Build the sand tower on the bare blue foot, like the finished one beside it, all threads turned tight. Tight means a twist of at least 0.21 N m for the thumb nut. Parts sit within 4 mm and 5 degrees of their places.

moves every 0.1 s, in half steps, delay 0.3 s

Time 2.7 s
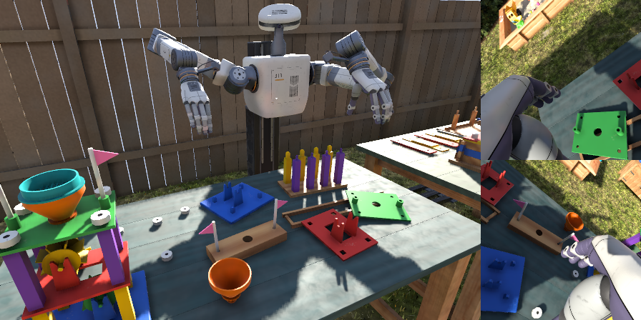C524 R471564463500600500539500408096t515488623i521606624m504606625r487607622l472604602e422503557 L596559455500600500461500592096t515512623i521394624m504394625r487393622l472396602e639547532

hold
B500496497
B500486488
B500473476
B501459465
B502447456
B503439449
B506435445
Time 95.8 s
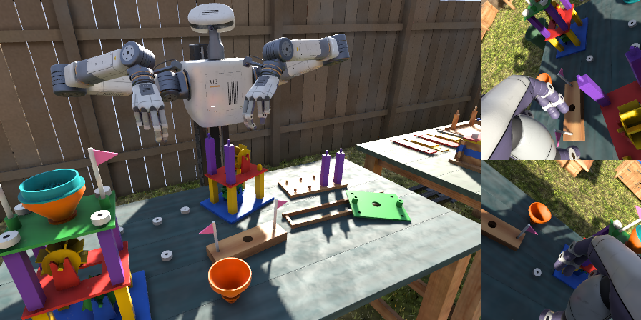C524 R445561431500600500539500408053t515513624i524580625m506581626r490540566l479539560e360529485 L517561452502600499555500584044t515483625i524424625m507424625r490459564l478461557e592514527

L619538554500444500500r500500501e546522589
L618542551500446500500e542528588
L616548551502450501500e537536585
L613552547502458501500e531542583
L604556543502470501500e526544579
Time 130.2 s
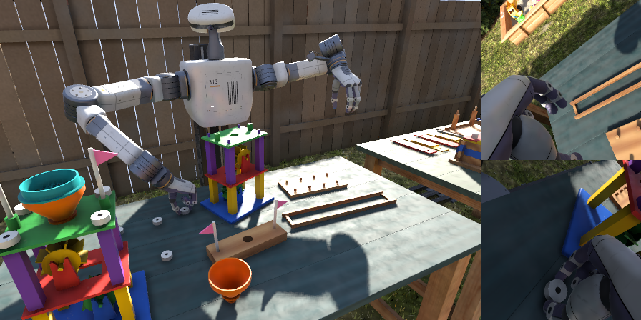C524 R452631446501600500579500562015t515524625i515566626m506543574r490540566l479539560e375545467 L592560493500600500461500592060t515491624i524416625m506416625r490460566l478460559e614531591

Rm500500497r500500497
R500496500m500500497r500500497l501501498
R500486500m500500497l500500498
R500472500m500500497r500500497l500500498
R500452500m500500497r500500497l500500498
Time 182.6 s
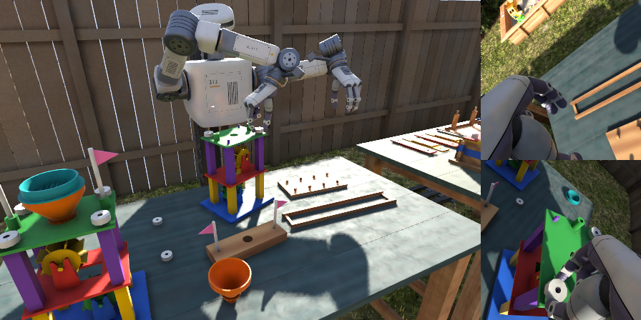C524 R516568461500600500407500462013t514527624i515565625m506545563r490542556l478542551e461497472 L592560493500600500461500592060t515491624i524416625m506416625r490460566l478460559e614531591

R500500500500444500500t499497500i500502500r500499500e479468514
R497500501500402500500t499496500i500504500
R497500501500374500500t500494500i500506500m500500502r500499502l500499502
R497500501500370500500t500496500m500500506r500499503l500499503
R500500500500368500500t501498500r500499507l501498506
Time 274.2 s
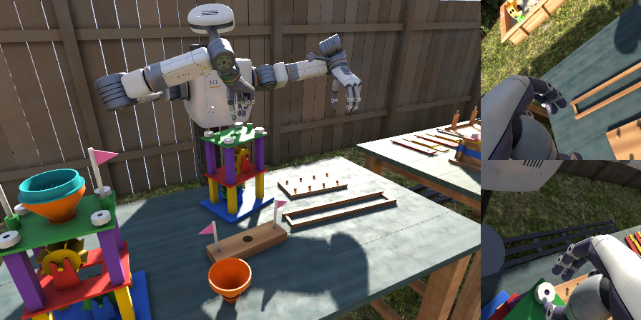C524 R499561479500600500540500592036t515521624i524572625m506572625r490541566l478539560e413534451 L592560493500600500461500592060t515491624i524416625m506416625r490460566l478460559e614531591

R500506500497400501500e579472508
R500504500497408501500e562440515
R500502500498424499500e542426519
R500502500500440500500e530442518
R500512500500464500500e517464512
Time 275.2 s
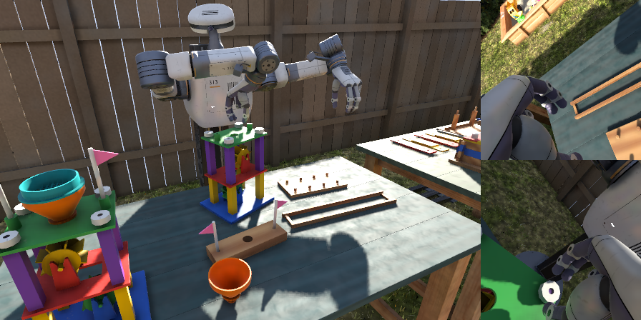C524 R499565479500600500426500567036t515521624i524572625m506573625r490541566l478539560e442521454 L592560493500600500461500592060t515491624i524416625m506416625r490460566l478460559e614531591

hold
hold
Rt500505500i500495500m500495500
hold
Rt500505500i500495500m500495500
Rt500504500i500495500m500495500
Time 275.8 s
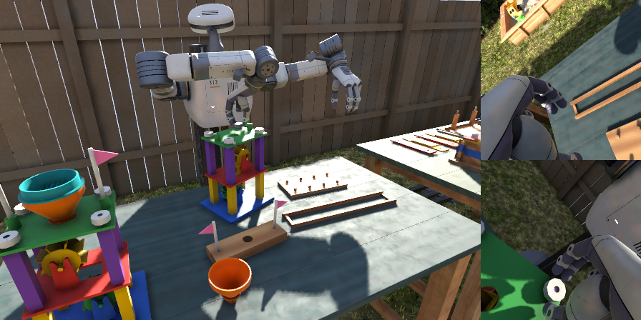C524 R499567479500600500426500568036t515521624i524572625m506572625r490541566l478539560e442521454 L592560493500600500461500592060t515491624i524416625m506416625r490460566l478460559e614531591

Rt500504500i500495500m500495500
Rt500499500i500495500m500499500
R500502500500502500500t500505499i499498499m500498499
R500506500t501516496i499494498m500493497r500500498l501501498
R500508500t502523493i498492497m499491496r500500497
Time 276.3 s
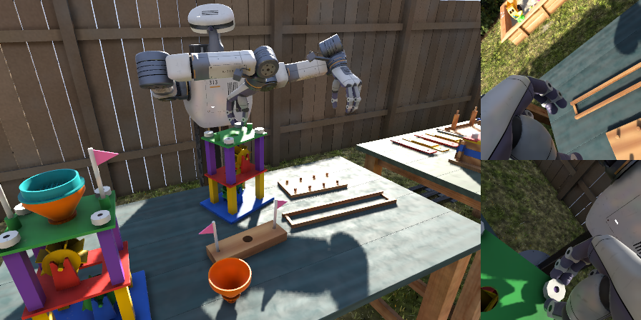C524 R499567479500600500426500568024t515526625i524565626m506566626r490541566l478539560e442521454 L592560493500600500461500592060t515491624i524416625m506416625r490460566l478460559e614531591

Rt502522493i499490497m499490496l501501497
R500506500t502524492i498489497m499489496r500500497
Rt502526490i498488496m500488495r500500497l501500498
R500506500500512500500t502527490i498487496m500487495l500500498
R500506500500540500500r500500497l500500498
R500506500500566500500l500500498
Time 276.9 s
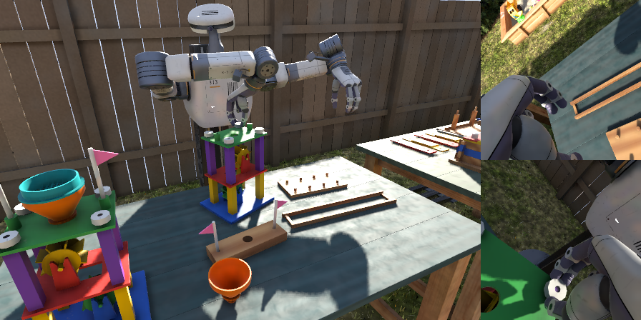C524 R499567479500600500427500568021t516529624i524564625m506565625r490541563l479540557e441521454 L592560493500600500461500592060t515491624i524416625m506416625r490460566l478460559e614531591

R500506500500582500500
R500506500500586500500i498488496r500501497l500501498
R502506501500586500500
R502506501500586500500
R503506499502586501500t506527490i498489496r500501499l500501498
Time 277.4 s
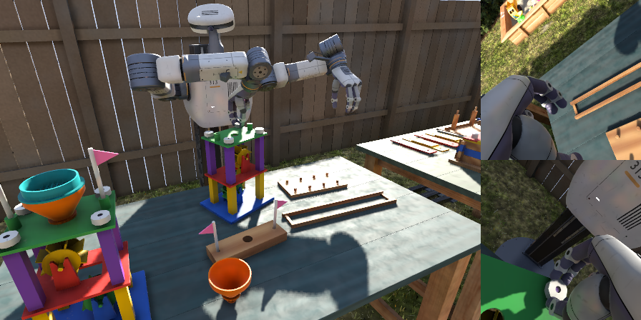C524 R499568479500600500456500590020t514529624i524563625m506565625r490541559l479540554e434522453 L592560493500600500461500592060t515491624i524416625m506416625r490460566l478460559e614531591

R501506498502580501500
R501506498501560498500t509527490r500501499
R503500499500494500500
hold
Rt511527490m499485494
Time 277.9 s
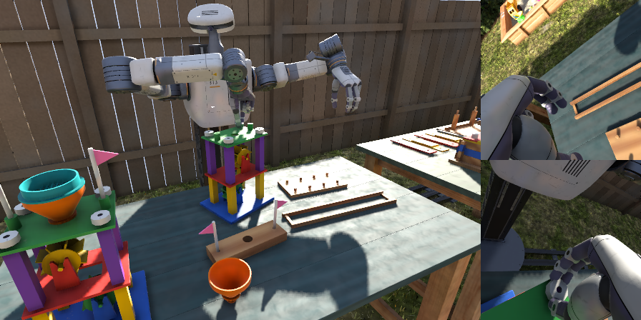C524 R499568480500600500524500597019t510529624i524562625m507566625r490542557l478542551e417523453 L592560493500600500461500592060t515491624i524416625m506416625r490460566l478460559e614531591

hold
hold
Re499492502
R501504498500508500500
R500504500500526500500
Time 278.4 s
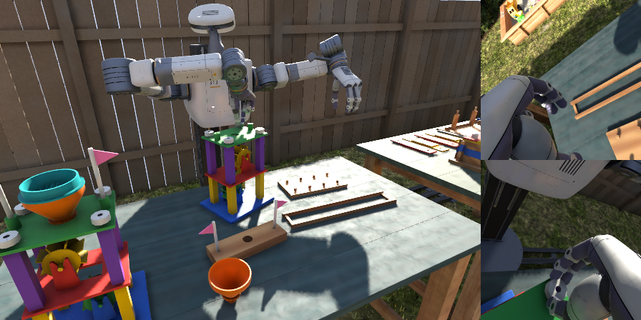C524 R499567480500600500521500598020t513529624i524563625m507566625r490542556l478542551e418524452 L593560493500600500461500592060t515491624i524416625m506416625r490460566l478460559e614531591

R500506500500544500500
R500506500500552500500
R501506498500554500500t510526490
R501506498499554502500
R501506496499546502500t512527490m498484494
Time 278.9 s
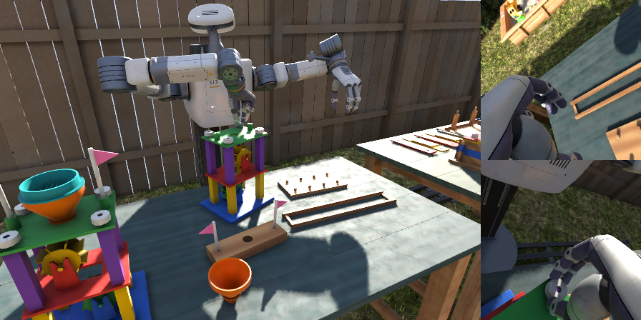C524 R499568480500600500535500594020t512530624i524562625m507566625r490542556l478542551e414523453 L592560493500600500461500592060t515491624i524416625m506416625r490460566l478460559e614531591

R501506496500530500500
hold
hold
Rt513527489
Rt512523492i498492498m500486495
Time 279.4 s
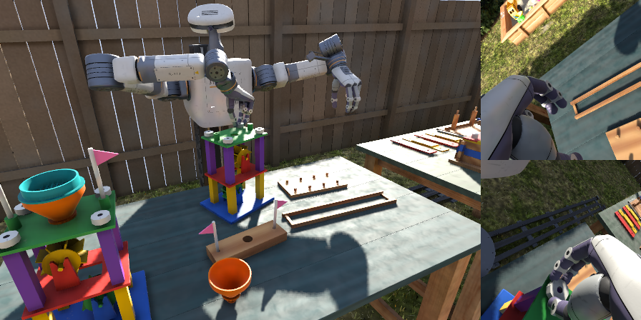C524 R499568480500600500566500575019t512530624i524561624m506566625r490542556l478542551e405521456 L592560493500600500461500592060t515491624i524416625m506416625r490460566l478460559e614531591

R501504496499500502500t505510498i499497499m500494498
R501500496t499499500i500501500m500501500
R501498496500498500500t499497500i500503500m499503500e504494501
R501496496500498500500t500496500i500505500m499504500
R501496498500498500500t502493500i500508500m500507500r500500503l500499503
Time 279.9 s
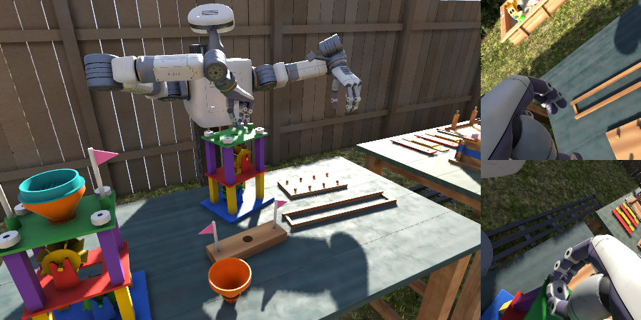C524 R499568480500600500567500575020t513529624i524561625m507567625r490542556l478542551e405521456 L592560493500600500461500592060t515491624i524416625m506416625r490460566l478460559e614531591

Rt503494500i500509500m500504500r500499504
Ri500507501m501501500r500497504l501498506
Rt502499500i500503501r500498505l501499503
Ri500500501r500500504
R500490500r500500504l500500502
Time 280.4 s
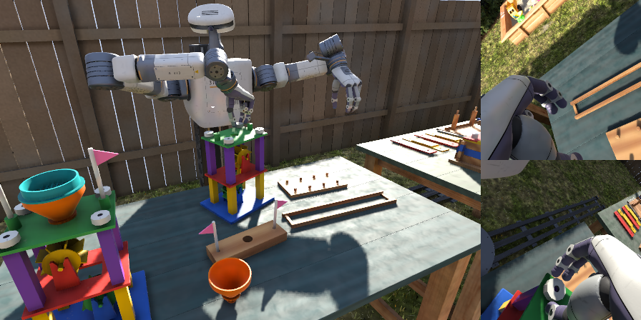C524 R499567479500600500565500576035t513522624i524570625m506574625r490542559l478541553e405520456 L592560493500600500461500592060t515491624i524416625m506416625r490460566l478460559e614531591

R502466501500498500500
R519450491500490500500r500500502
R553456472500476500500l500500502e575488488
R576474450500462500500e610498482
R578496432500458500500e616510484
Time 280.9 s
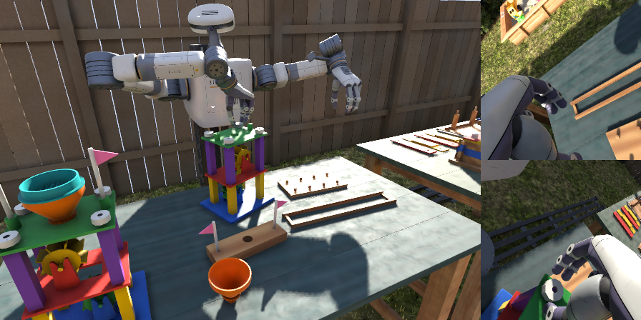C524 R499565479500600500565500576037t515521624i524573626m507573625r490540565l478540557e405520456 L592560493500600500461500592060t515491624i524416625m506416625r490460566l478460559e614531591

R560510428500464500500e600518489
R533522439500476500500e563520494
R515526459498488499500
R505530478498496499500
R500530492
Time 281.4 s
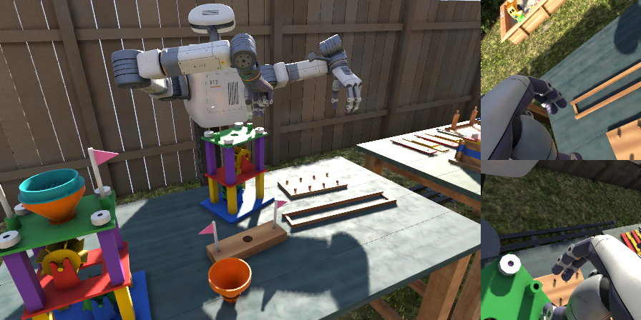C524 R514559468500600501543500590037t515521624i524573626m507573625r490540566l478540559e427520453 L593560493500600500461500592060t515491624i524416625m506416625r490460566l478460559e614531591

R501526498
R500518500
R500510500
hold
hold
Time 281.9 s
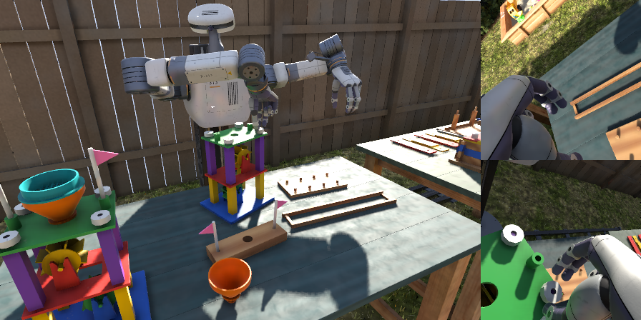C524 R516566462500600500537500593037t515521624i524573626m507573625r490540566l478540559e432524452 L592560493500600500461500592060t515491624i524416625m506416625r490460566l478460559e614531591

hold
Rt500504500i500493499m500495500
hold
Rt500504500i500494500m500495500
R498498499t500503500i500496500m500495500
R499498497t500503500i500496500m500495500
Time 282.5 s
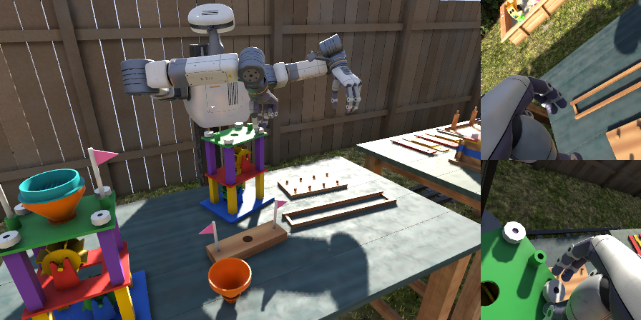C524 R516567462500600500538500593032t515523624i524569625m507570625r490540566l478540559e431525452 L592560493500600500461500592060t515491624i524416625m506416625r490460566l478460559e614531591

Rt500503500i500495500m500495500
R500502500t500499500i500495500m499500500
R500506500500502500500t501508498i499497499m499496498
R500510500t502519495i498493497m499491496r500500497l501500498
R501510498t503527492i498490496m500488495
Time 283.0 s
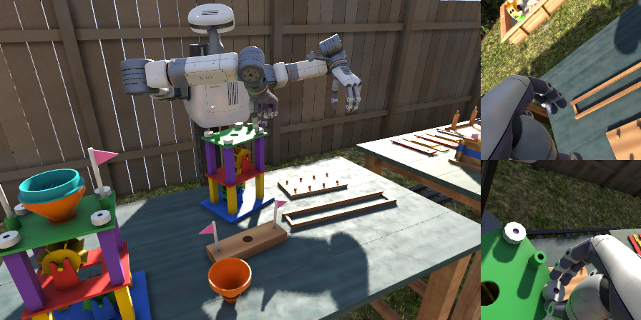C524 R516567462500600500538500593023t515525624i524563626m507565626r490540566l478540559e431525452 L592560493500600500461500592060t515491624i524416625m506416625r490460566l478460559e614531591

Rt503527491i498488496m500487495r500500497l501501497
R501508498i498488496r500500497
R500508500500512500500t502526491l500500498
R500508500500540500500r500500497l500500498
R499508497500568500500
R499508497500584500500r500501497l500501498
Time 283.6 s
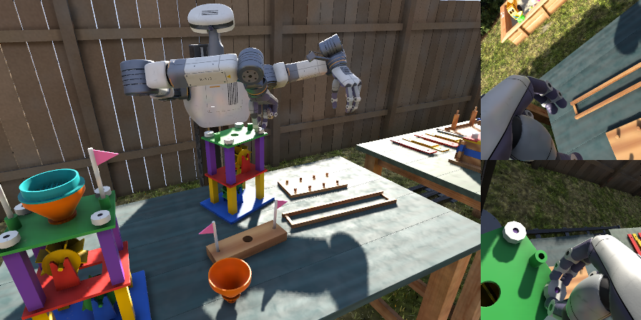C524 R516567462500600500539500592020t515528624i524562625m506564625r490540562l479540556e431525452 L592560493500600500461500592060t515491624i524416625m506416625r490460566l478460559e614531591

R499508497500590500500
R501508498500590500500
R501510498502590501500m499486494r499501498l500501498
R499510497502590501500
R498508499500590500500
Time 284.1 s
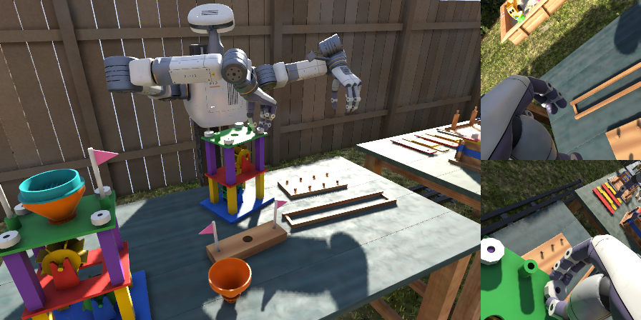C524 R516567462500600499580500561020t514528624i524562625m507565625r490541558l478541553e418522453 L592560493500600500461500592060t515491624i524416625m506416625r490460566l478460559e614531591

R498508499500588500500t508525491m499484494r500501499l500500499
R498508499500580500500
R501500498500470500500
Rt512525491i497490496m499483493r500501500
R500502494
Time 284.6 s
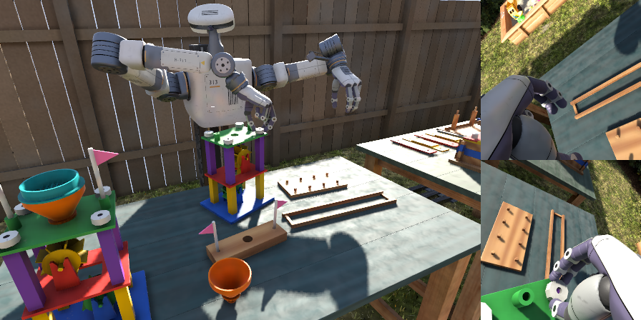C524 R516567462500600500600500491019t509529623i524560625m506566625r490542556l478542551e411507460 L592560493500600500461500592060t515491624i524416625m506416625r490460566l478460559e614531591

hold
hold
R499502502499506502500
R501504498502524501500
R501506498500540500500
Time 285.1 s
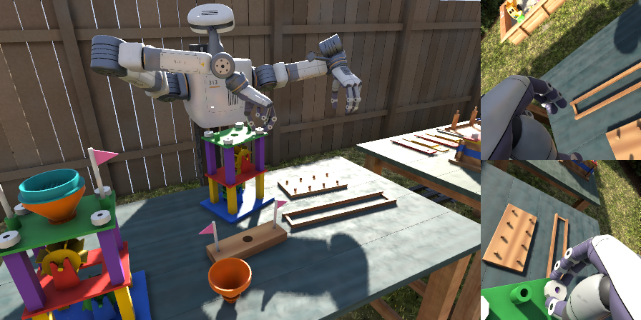C524 R516567461501600500600499505020t515528624i524562625m505565625r490543556l478542551e411510458 L592560493500600500461500592060t515491624i524416625m506416625r490460566l478460559e614531591

R500508500500550500500
R500508500500552500500
R499508497502554501500
R499508497500550500500
R499508497499534502500t513526491
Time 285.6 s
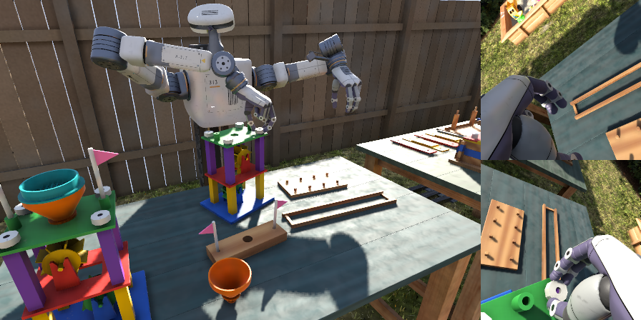C524 R516567462500600500599500484020t512528624i524561625m505565625r490543556l478542551e411504461 L592560493500600500461500592060t515491624i524416625m506416625r490460566l478460559e614531591

hold
hold
Rt514525492i498491497m500485494
R497504497t508512497i499496498m500492497
R499502497502498501500t500499500i500501500m499500500
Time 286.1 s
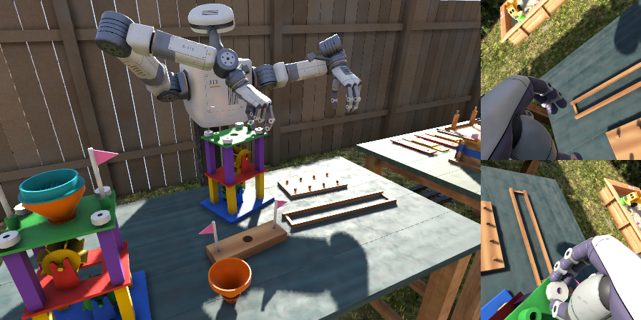C524 R516568462500600499589499455019t509528623i524560624m505565625r490543556l478542551e415496465 L592560493500600500461500592060t515491624i524416625m506416625r490460566l478460559e614531591

R499498497t500498500i500502500m500502500
R499496497500496500500t500496500i500504500m500504500
Rt503494501i500510501m501507500r500498502l500499502
Rt505494501i500511501r500497504l500499503
Rt505497501i499509501m501502500r500498507l501498506
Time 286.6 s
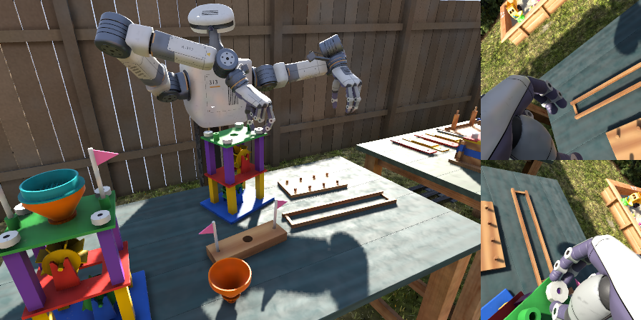C524 R516567462500600500590500456023t508526623i524562624m505568626r490543556l478542551e414497465 L592560493500600500461500592060t515491624i524416625m506416625r490460566l478460559e614531591

Ri499503500l501499504
Rt502501500r500500504l500500503
R500488500i500499500r500500502l500500502
R500466500r500500502
R495454494500490500500t501500500r500500502
